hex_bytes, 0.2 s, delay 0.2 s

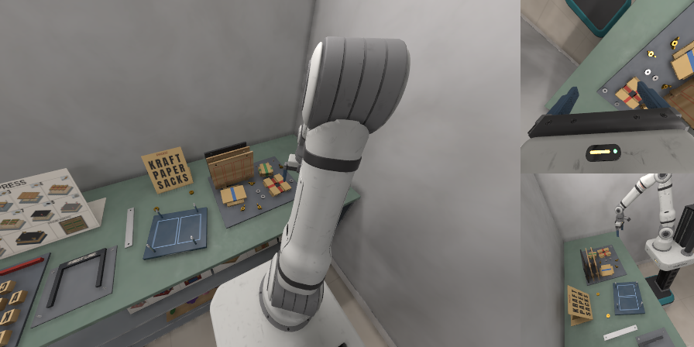R 164 545 491, 1 100 -1, -97 1 25, 110. Base. Camera 1644, 0 71 70, 100 0 0

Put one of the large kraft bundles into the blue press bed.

837A2E90780080E998000800800800
